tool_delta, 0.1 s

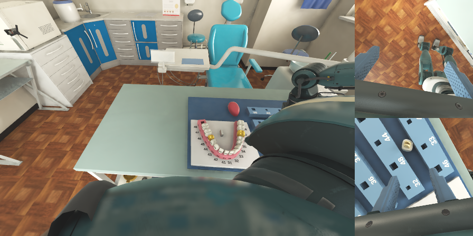R 435 396 296, 25 94 -23, -40 -11 -91, 51. L -444 69 47, 0 100 0, 86 0 50, 110. Base. Head -30 48. Camera 539, 0 74 67, 100 0 0

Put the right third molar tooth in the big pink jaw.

R508490530495519519476 L500500500 B500500500 E501500
